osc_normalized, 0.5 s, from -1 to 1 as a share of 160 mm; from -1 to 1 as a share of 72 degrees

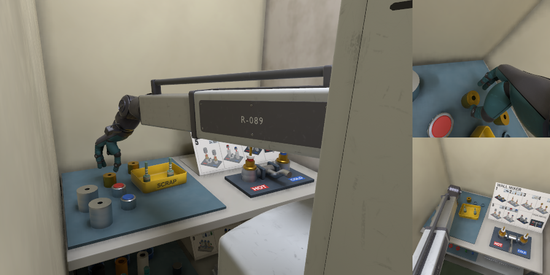R 773 288 79, 0 0 -100, 80 60 0, 47, tips 15 16 122, 23 79 123, 6 78 123, -8 32 78, -18 32 70. Base. Camera -147 353 433, 88 -39 -28, -40 -92 2

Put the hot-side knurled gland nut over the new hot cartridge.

[0.000, -0.003, -0.216, 0.000, 0.000, 0.000, 0.15, -0.001, 0.025, 0.000, 0.000, -0.025, 0.001, 0.000, -0.024, 0.000, 0.000, 0.000, 0.000, 0.000, 0.000, 0.000, 0.000, 0.000, 0.000]
